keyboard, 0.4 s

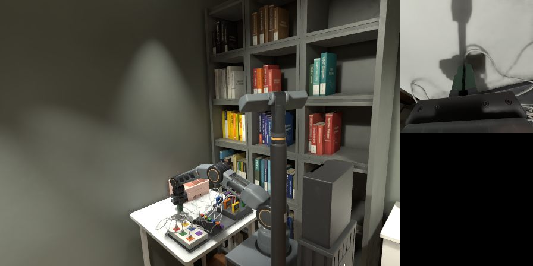R -169 720 1317, 1 100 0, 88 -1 48, 3. Base. Camera 762, -1 18 98, 100 6 0

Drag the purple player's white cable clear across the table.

> a4 f24 s1
